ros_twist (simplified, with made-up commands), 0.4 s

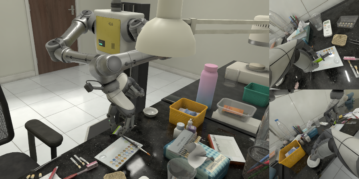R 303 452 108, -51 67 -54, 80 60 0, 0, tips 18 43 123, 19 61 124, 7 48 69, -11 46 61. L 567 548 86, 10 -14 -99, 37 -91 17, 10, tips 16 -36 134, 26 -63 135, 7 -63 135, -11 -47 60. Camera 1023 999 534, -70 -59 -41, -66 75 5

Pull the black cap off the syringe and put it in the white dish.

right_twist: {linear: {x: -0.032, y: 0.037, z: -0.096}, angular: {x: -0.06, y: 0.26, z: -0.16}}
right_gripper: {position: 0.000}
right_thumb: {thumb_x: 0.000, thumb_y: 0.000, thumb_z: -0.001}
right_index: {index_x: 0.000, index_y: 0.000, index_z: 0.000}
right_middle: {middle_x: 0.000, middle_y: 0.000, middle_z: 0.000}
right_ring: {ring_x: 0.000, ring_y: 0.000, ring_z: 0.000}
left_twist: {linear: {x: 0.028, y: 0.018, z: -0.053}, angular: {x: 0.33, y: 0.10, z: -0.28}}
left_gripper: {position: 0.000}
left_thumb: {thumb_x: 0.000, thumb_y: 0.000, thumb_z: 0.000}
left_index: {index_x: 0.000, index_y: 0.000, index_z: 0.000}
left_middle: {middle_x: 0.000, middle_y: 0.000, middle_z: 0.000}
left_ring: {ring_x: 0.000, ring_y: 0.000, ring_z: 0.000}
